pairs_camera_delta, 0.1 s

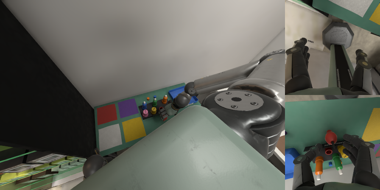R 177 148 764, -20 52 83, -93 17 -33, 57, tips 0 -38 145, 23 36 147, 0 37 146, -23 36 147. L -181 404 577, 0 58 82, 83 -45 32, 126, tips 0 76 145, 23 -74 147, 0 -74 147, -23 -74 147. Base. Camera 806, 0 -58 -82

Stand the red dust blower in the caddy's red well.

R: position x=+0 y=+5 z=+8 grip=+1 thumb thumb_x=+0 thumb_y=+0 thumb_z=+0 index index_x=+0 index_y=+0 index_z=+0 middle middle_x=+0 middle_y=+0 middle_z=+0 ring ring_x=+0 ring_y=+0 ring_z=+0 | L: position x=+0 y=+0 z=+0 rotation rx=+0.0 ry=+0.1 rz=-0.1 | base forward=+0 left=+0 turn_left=+0.0
